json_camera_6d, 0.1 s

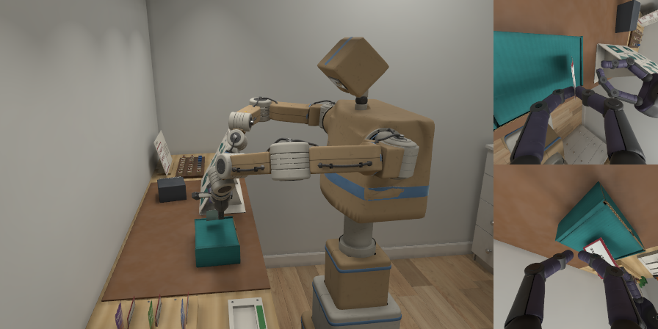R -117 128 1423, -35 93 -14, 74 19 -65, 6, tips 0 -12 146, 0 11 147. L -89 151 1325, -8 47 88, -11 -88 46, 0, tips 0 5 144, 0 -7 145. Base. Camera 693, -3 -95 -30
{"right": {"position": [-0.117, 0.128, 1.423], "rotation": [0.576, 0.329, 0.749, 0.737, 0.186, -0.649], "gripper": 0.006, "thumb": [0.000, -0.012, 0.146], "index": [0.000, 0.011, 0.147]}, "left": {"position": [-0.089, 0.151, 1.325], "rotation": [-0.991, 0.066, -0.120, -0.114, -0.882, 0.456], "gripper": 0.000, "thumb": [0.000, 0.005, 0.144], "index": [0.000, -0.007, 0.145]}, "base": [0.000, 0.000, 0.000]}

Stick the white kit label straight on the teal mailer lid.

{"right": {"position": [-0.117, 0.128, 1.423], "rotation": [0.576, 0.329, 0.749, 0.738, 0.186, -0.649], "gripper": 0.006, "thumb": [0.000, -0.011, 0.146], "index": [0.000, 0.011, 0.146]}, "left": {"position": [-0.089, 0.153, 1.325], "rotation": [-0.991, 0.065, -0.115, -0.111, -0.884, 0.453], "gripper": 0.000, "thumb": [0.000, -0.005, 0.139], "index": [0.000, 0.005, 0.139]}, "base": [0.000, 0.000, 0.000]}
